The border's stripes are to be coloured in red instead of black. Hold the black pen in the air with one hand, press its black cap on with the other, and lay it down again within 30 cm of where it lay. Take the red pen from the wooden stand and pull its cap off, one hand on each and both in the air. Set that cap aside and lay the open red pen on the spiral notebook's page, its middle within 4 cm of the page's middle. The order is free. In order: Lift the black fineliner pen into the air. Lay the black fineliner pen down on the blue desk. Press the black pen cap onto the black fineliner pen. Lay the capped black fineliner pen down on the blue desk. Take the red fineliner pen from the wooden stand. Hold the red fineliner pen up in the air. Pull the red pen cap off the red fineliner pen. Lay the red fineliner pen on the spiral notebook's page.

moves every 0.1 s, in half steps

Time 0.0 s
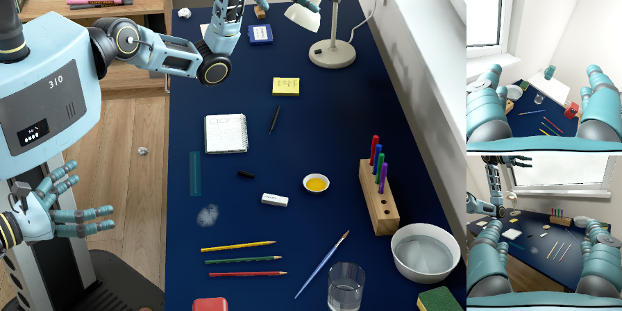C541 R430705460580507560559508420112t519434631i519566631m481566631r481434631e348759459 L525664555549507413419466452112t519566631i519434631m481434631r481566631e477733605

R497500501 L497498501
hold
hold
hold
L496498500
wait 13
Rt500501500i500499500m500499500r500501500 Lt500499500i500501500m500501500r500499500
R497500501498500499500t500512500i500488500m500488500r500512500 L497502501t500488500i500512500m500512500r500488500
R501502503496498495500 L497506505502498504500
R506508506489496491500t500511500i500489500m500489500r500511500 L497518510503496511500t500489500i500511500m500511500r500489500
R511514509483494485500t500510499i500490499m500490499r500510499 L495528516505492519500t500489500i500511500m500511500r500489500
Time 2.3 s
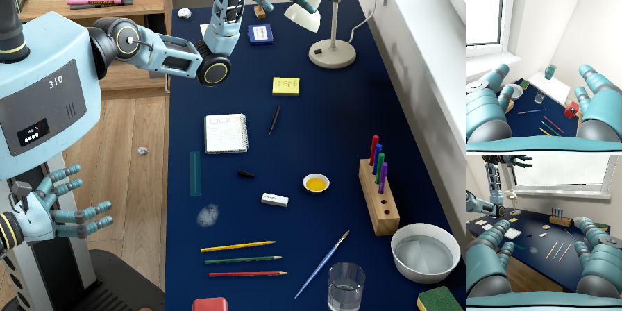C541 R430705460580507560560506420093t519446631i519555632m481555632r481445632e348759460 L525665556550508414420465451093t519554631i519445631m481445631r481555631e477733605

R518520513474494480500t500511498i500490500m500490500r500510500 L493544524507488527500t500489498i500511500m500511500r500489500
R523524516467492474500t500511493i500489495m500489495r500511495 L493554528510486534500t500489494i500511496m500511496r500489496
R526528520462490470500t500515486i500489489m500489489r500511489 L492560533513484538500t500487486i500511490m500511490r500489490
R527530521461488468500t500516483i500485484m500485484r500515484 L493564535512484539500t500484483i500515484m500515484r500485484
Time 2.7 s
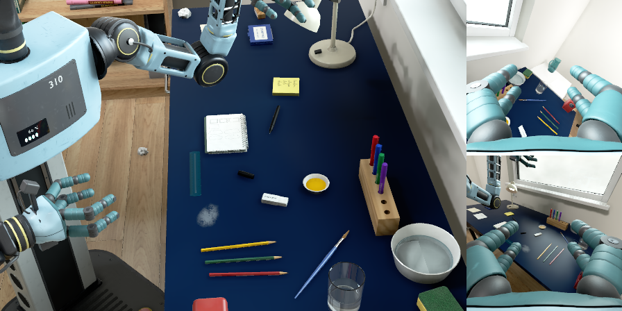C541 R434709462578507562563486423066t519460625i519542628m481542628r481458628e349760462 L525673560553520418430455444066t519540626i519458628m481458628r481542628e474735607

R529532522461488468500t500513486i500485484m500485484r500515484 L493566535513482540500t500487486i500515484m500515484r500485484
R530532520461490468500t500509490i500488487m500488487r500512487 L492566537512480539500t500490490i500512487m500512487r500488487e476506525
R530532520461490468500t500508495i500491491m500491491r500509491 L493566535512478539500t500492495i500509491m500509491r500491491e466500542
R529532522462490466500t500508498i500492495m500492495r500508495 L493566535513476538500t500492497i500508494m500508494r500492494e458498552
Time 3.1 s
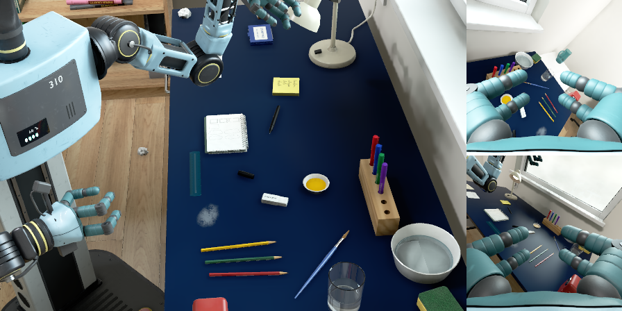C541 R438713465575507565563462432037t519474610i519528613m481528613r481472613e351761464 L524683565555535424445446436038t519526611i519472613m481472613r481528613e470736611

R527532521462488466500t500504500i500492498m500492498r500508498 L493566535513476538500t500497499i500508497m500508497r500492497e455494553
R529532522462488466500t500503500i500497499m500497499r500503499 L493566535513476538500t500497500i500502499m500502499r500498499e454492550
R529532522462488466500t500502499i500497499m500497499r500503499 L493568535513474538500t500499499i500501499m500501499r500499499e457492545
R530532520463490464500t500505497i500494496m500494496r500506496 L493568535512472535500t500496498i500504497m500504497r500496497e456490544
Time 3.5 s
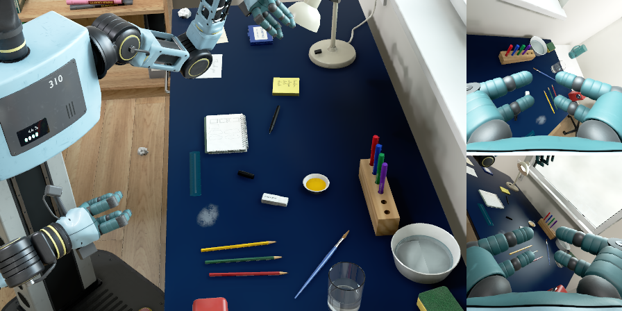C541 R444719469572507569556436448024t519481609i519521609m481521609r481479609e353761466 L524695572555552435469441426026t519520609i519478609m481478609r481522609e463736618

R530532520463490464500t500500499i500498500m500498500r500502500 L493568535513472533500t500499500i500501500m500501500r500499500e457490542
R528530519463490464500t500499501 L493566535513470533500t500497499i500505498m500505498r500495498e456486544
R527530521463488464500 L493566535513470533500t500495497i500508496m500508496r500492496e461486535
R527530521464488463500t500499501 L493566535514468531500t500501501i500500501m500500501r500500501e462484533
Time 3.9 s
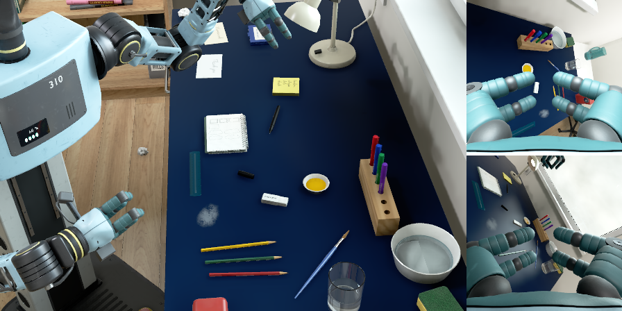C541 R449724473569507572544417466021t519481609i519519609m481519609r481481609e356762467 L523707578553566448492442419018t519517608i519483607m481483607r481517607e456734625

R529532522464488463500 L493568535512468530500i500498502m500498502r500502502e461486531
R529532522464488463500 L494568534513466529500e465486528
R530532520464488463500 L493568535514464527500e469486526
R529530522465488461500 L494568534514464527500e468478527
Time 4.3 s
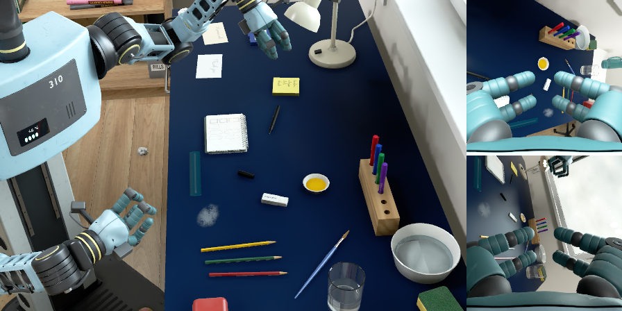C541 R453729476566508575527405486022t519481609i519519609m481519609r481481609e359761468 L523718583550578462516449416021t519519609i519481609m481481609r481519609e451732629

R530532520467490462500 L494568534514464524500e470478524
R529532522468490460500 L494566534514464524500
R527532521468490460500 L493568535515462523500
R529532522468488460500 L493566535516462521500
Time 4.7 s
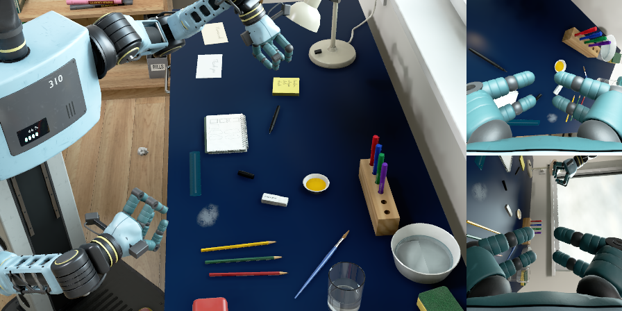C541 R458735480563507578506400504022t519481609i519519609m481519609r481481609e362761469 L522729589545586477539458418022t519519609i519481609m481481609r481519609e446729632

R530530520468488460500 L494568534516462521500
R530530520468488460500 L494568534517462519500
R530530520468490460500 L494568534518460517500
R529532522469490458500 L494568534519460516500
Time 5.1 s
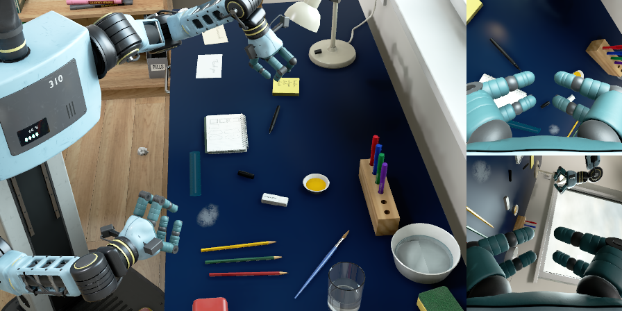C541 R464740483559508580484404521022t519481609i519519609m481519609r481481609e366760470 L521740595538592494559471425022t519519609i519481609m481481609r481519609e445728634

R529532522469488458500 L496568535520460514500
R527532521469488458500 L496568535520460514500
R529532522472488458500 L496568535518460513500
R530530520472490458500 L493568535519460511500
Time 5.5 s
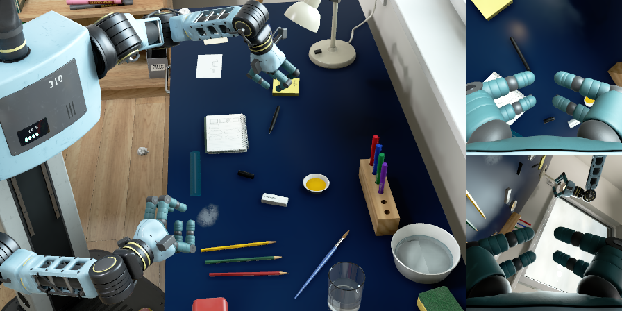C541 R468745486555508583461415535022t519481609i519519609m481519609r481481609e370759470 L521752601530595511576483438022t519519609i519481609m481481609r481519609e445726634

R530530520472488458500 L493570535520460509500
R529530522472488458500 L494568534521460508500
R527530521473488456500 L494568534522462506500
R527530521473490459500 L494566534522462506500
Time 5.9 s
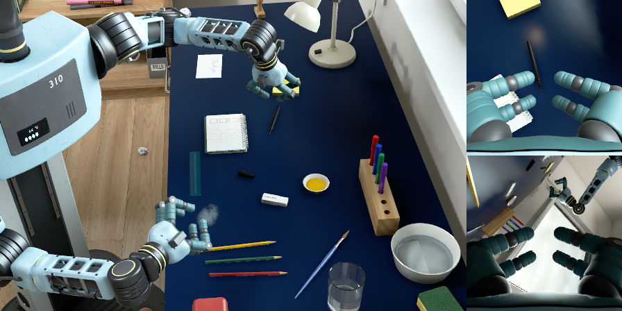C541 R473750490552508585440432543022t519481609i519519609m481519609r481481609e374757470 L520763607521594527589493455022t519519609i519481609m481481609r481519609e447725635

R525526517476490462500 L496558530520466505500
R521522515479492469500 L496550526517470503500
R514516511485494477500 L497536517512480503500
R508510507490498485500 L496522511508486502500
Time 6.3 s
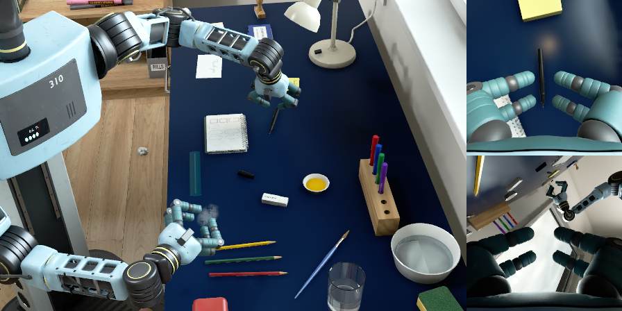C541 R477754492549509587427450546022t519481609i519519609m481519609r481481609e378755470 L520772611513591539595499470022t519519609i519481609m481481609r481519609e450724634

R502504504
R499500502498500496500 L496502502
hold
hold
hold
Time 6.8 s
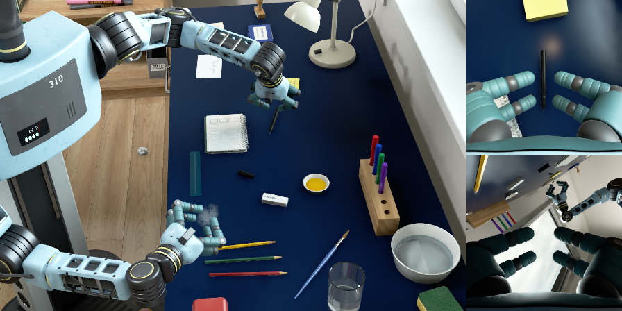C541 R478755493549509587425453547022t519481609i519519609m481519609r481481609e379755470 L520773612511591541596501473022t519519609i519481609m481481609r481519609e451724634

hold
hold
R496498500 L496496500
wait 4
L498504499
L498510499
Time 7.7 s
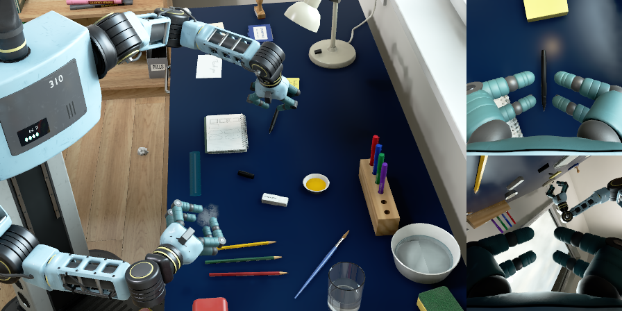C541 R478755493549509587425453547022t519481609i519519609m481519609r481481609e379755470 L519773612511591541596501473022t519519609i519481609m481481609r481519609e451724634

L497526501
L496540500
L495552501501498498500
L496554500
